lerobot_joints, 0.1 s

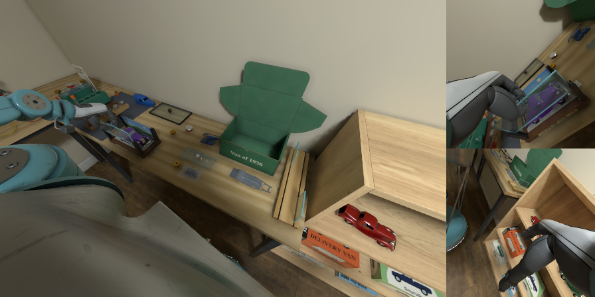R joints -43 27 60 127 89 -83 -59, 200 -440 861, 0 1 -100, 77 64 1, 96, tips 15 -12 123, 21 106 124, 4 106 125. L joints 89 130 -101 102 113 -27 -34, 252 664 937, 14 11 -99, -97 -17 -15, 0, tips 14 -39 122, 23 -52 124, 4 -53 124. Torso joints 284. Base. Head 35 50. Camera 140 44 1334, 53 37 -77, 57 -82 0
{"right_j1.pos": -43.2, "right_j2.pos": 27.0, "right_j3.pos": 59.9, "right_j4.pos": 126.9, "right_j5.pos": 89.1, "right_j6.pos": -82.9, "right_j7.pos": -58.8, "right_grip.pos": 100, "right_thumb_x.pos": 15.0, "right_thumb_y.pos": -12.0, "right_thumb_z.pos": 123.1, "right_index_x.pos": 21.2, "right_index_y.pos": 105.6, "right_index_z.pos": 124.3, "right_middle_x.pos": 4.1, "right_middle_y.pos": 106.3, "right_middle_z.pos": 125.3, "left_j1.pos": 89.2, "left_j2.pos": 129.7, "left_j3.pos": -101.2, "left_j4.pos": 102.4, "left_j5.pos": 112.6, "left_j6.pos": -27.3, "left_j7.pos": -33.9, "left_grip.pos": 0, "left_thumb_x.pos": 14.4, "left_thumb_y.pos": -38.9, "left_thumb_z.pos": 122.3, "left_index_x.pos": 22.6, "left_index_y.pos": -52.1, "left_index_z.pos": 123.6, "left_middle_x.pos": 4.2, "left_middle_y.pos": -53.4, "left_middle_z.pos": 124.1, "t1.pos": 283.8, "forward.pos": 0.0, "left.pos": 0.0, "turn_left.pos": 0.0, "pan.pos": 35.0, "tilt.pos": 50.1}

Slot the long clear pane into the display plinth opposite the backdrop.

{"right_j1.pos": -43.2, "right_j2.pos": 27.0, "right_j3.pos": 59.9, "right_j4.pos": 126.9, "right_j5.pos": 89.1, "right_j6.pos": -82.9, "right_j7.pos": -58.8, "right_grip.pos": 100, "right_thumb_x.pos": 15.0, "right_thumb_y.pos": -12.0, "right_thumb_z.pos": 123.1, "right_index_x.pos": 21.2, "right_index_y.pos": 105.6, "right_index_z.pos": 124.3, "right_middle_x.pos": 4.0, "right_middle_y.pos": 106.3, "right_middle_z.pos": 125.3, "left_j1.pos": 91.7, "left_j2.pos": 128.4, "left_j3.pos": -106.4, "left_j4.pos": 101.1, "left_j5.pos": 112.5, "left_j6.pos": -24.3, "left_j7.pos": -35.9, "left_grip.pos": 0, "left_thumb_x.pos": 15.1, "left_thumb_y.pos": -48.6, "left_thumb_z.pos": 118.8, "left_index_x.pos": 21.3, "left_index_y.pos": -48.1, "left_index_z.pos": 121.1, "left_middle_x.pos": 4.4, "left_middle_y.pos": -50.2, "left_middle_z.pos": 122.8, "t1.pos": 283.8, "forward.pos": 0.0, "left.pos": 0.1, "turn_left.pos": 0.0, "pan.pos": 34.9, "tilt.pos": 50.0}
